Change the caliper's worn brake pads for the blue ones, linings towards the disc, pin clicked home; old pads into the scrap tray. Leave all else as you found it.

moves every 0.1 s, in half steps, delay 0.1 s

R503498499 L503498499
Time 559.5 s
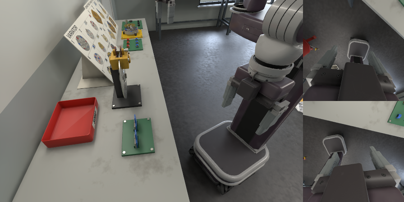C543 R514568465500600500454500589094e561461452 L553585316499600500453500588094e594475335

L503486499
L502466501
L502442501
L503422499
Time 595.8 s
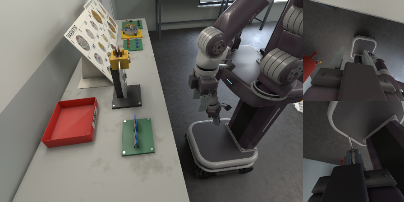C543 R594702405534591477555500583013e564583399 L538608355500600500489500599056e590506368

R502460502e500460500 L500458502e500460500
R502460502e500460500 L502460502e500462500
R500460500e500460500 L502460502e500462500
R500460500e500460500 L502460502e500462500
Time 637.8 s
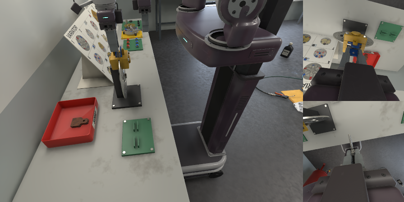C543 R490570436500600500492500600013e522452450 L462569389500600499510499400023e512465377

L502510500
L502508500
L502506500
hold
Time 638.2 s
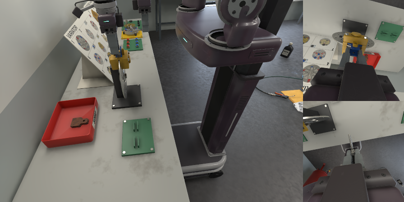C543 R490570436500600500492500600013e522452450 L462571389500600499510499400023e510466377

L502500500
hold
hold
L502500500500500500527
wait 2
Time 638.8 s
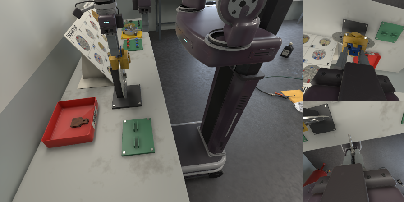C543 R490570436500600500492500600013e522452450 L462572389500600500510500400050e510466377

hold
L502486500
L502466500
L511450491502498502500
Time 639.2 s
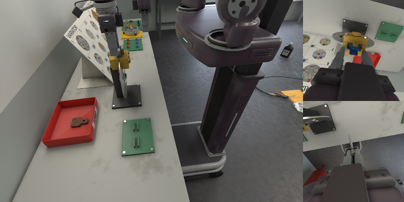C543 R490570436501600500492500600013e522452450 L462570389500600499510499400050e511466377

L521442473500490500500
R505498488 L537448452500482500500
R508500468 L548462432500476500500
R509502442 L556474421500472498500
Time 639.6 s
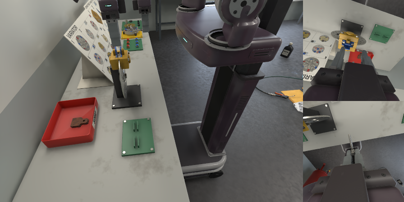C543 R491570434500600500492500600013e522452450 L468559382499600500519500402050e520459373

R512504419e502514466 L559480417500470498500e529486482
R515504405 L560480417498470498500
R515504399 L560480417498470500500
R518504397 L556480423498472500500
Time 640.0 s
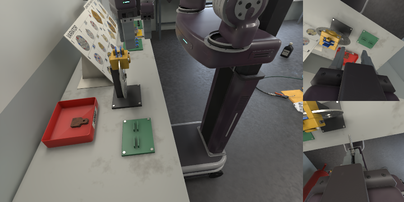C543 R493571414500600501492499600013e522456439 L481554362499600501543501409050e536453365

R518504395 L554482429498474498500
R501504408 L545486442498478498500
R474504431 L532490458498484498500
R458502458 L517494477498492498500
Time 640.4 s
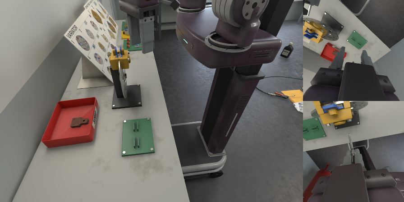C543 R493572394501600501492499600013e519461428 L491551349499600501557502418050e544451364

R455500482498500502500 L506496492498496498500
R468498496
L502498502
hold
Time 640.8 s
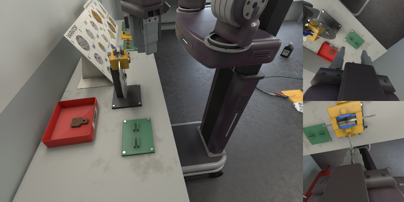C543 R486572391500600500492500600013e516463426 L492551348500600501558501419050e544451364

R502498500
hold
hold
R498498502
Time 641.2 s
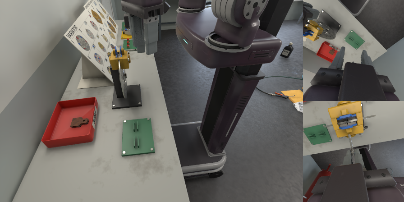C543 R486572391500600500492500600013e516463426 L492551347500600500558500419050e544451364

R494498502 L502498502
R492500502
R492500502
R490498501
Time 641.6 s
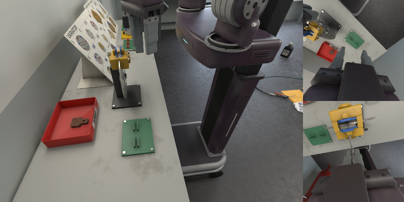C543 R485572391500600500492500600013e515464426 L492551347500600500558500419050e544451364

R490498501
R490500501
R490500501
R490498501
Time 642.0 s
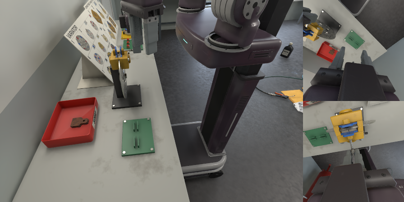C543 R482572391500600500492500600013e514464426 L492551347500600500558500419050e544451364

R490498501
R490498499
R488498501
R486498501
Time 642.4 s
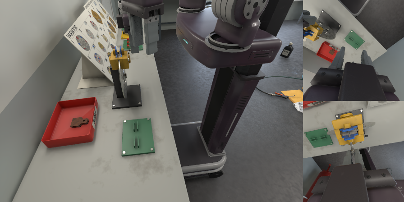C543 R480572391500600500492500600013e512465426 L492550347500600500558500419050e544451364

R486498501
R486498501
R484500499
R482500499
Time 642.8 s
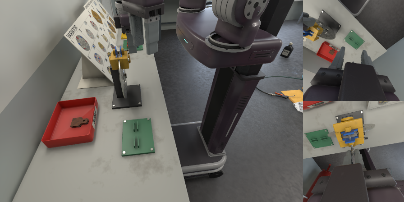C543 R479572391501600500492500600013e511465426 L492550347500600500558501419050e544451364

R478498499
R478498499
R480498499
R482498501
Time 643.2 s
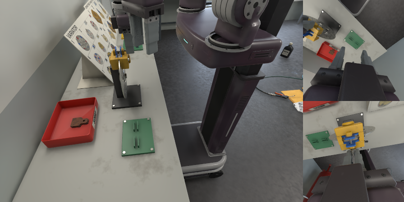C543 R476572390501600500492500600013e510467425 L492550347500600500558500419050e544451364

R482498501
R480498501
R480498501
R498500502500500500500
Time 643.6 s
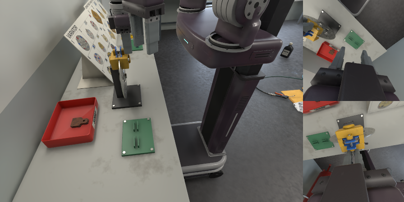C543 R474572390502600501492500600013e508467425 L493550347500600500558501419050e544451364

R500500502500500502500
hold
hold
hold
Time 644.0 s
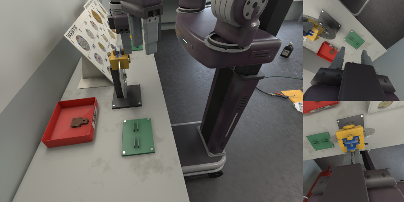C543 R474572390501600501492499600013e509467425 L492551347500600500558500419050e544451364

hold
R500498502498500502500
R502498502
R504498502500500502500
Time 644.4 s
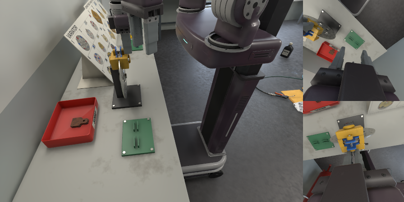C543 R474572390501600500492500600013e509467425 L492551347500600500558500419050e544451364

hold
hold
hold
R506498502500500500540
R506498502500500500540
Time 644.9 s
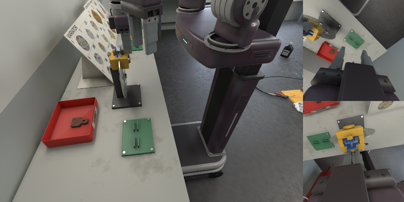C543 R474572390500600500492500600013e510467425 L492551347500600500558500419050e544451364

R504498502500500500533
hold
hold
hold
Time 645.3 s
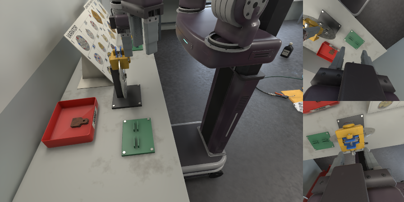C543 R475572390500600500492500600060e510467425 L492551347500600500558500419050e544451364

R502488502
R502468502
R508448500
R520434503
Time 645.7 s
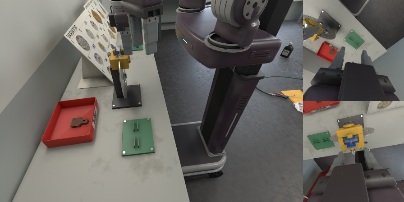C543 R475569390500600500492500600060e511465427 L492551347500600500558500419050e544451364

R534432504
R546438504500500500500
R550452507
R540466506
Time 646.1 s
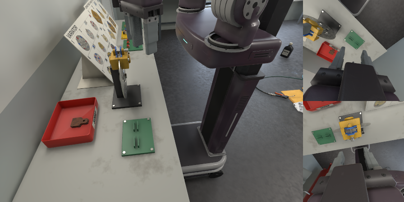C543 R482554391499600500492500600060e521457434 L492551347500600500558500419050e544451364

R526480503
hold
hold
hold
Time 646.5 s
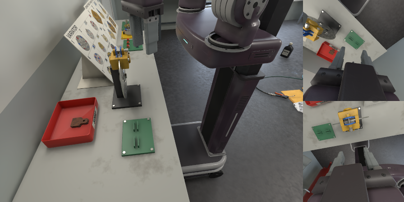C543 R487551391500600500492500600060e524456436 L492550347500600500558500419050e544451364

hold
R502498502
hold
hold
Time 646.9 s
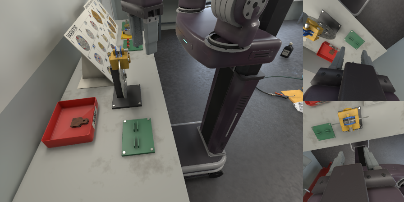C543 R487551391500600500492500600060e524456436 L492550347500600500558500419050e544451364

hold
hold
hold
hold
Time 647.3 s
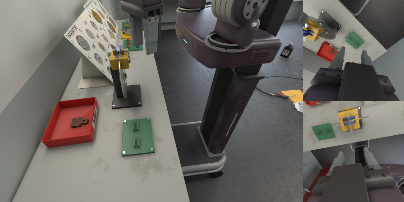C543 R487551391500600500492500600060e524456436 L492551347500600500558500419050e544451364

hold
hold
hold
hold
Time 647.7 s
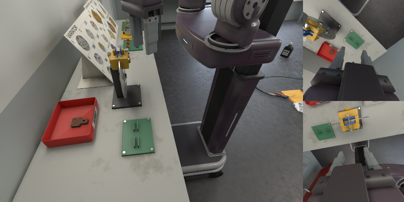C543 R487551391500600500492500600060e524456436 L492551347500600500558500419050e544451364

done
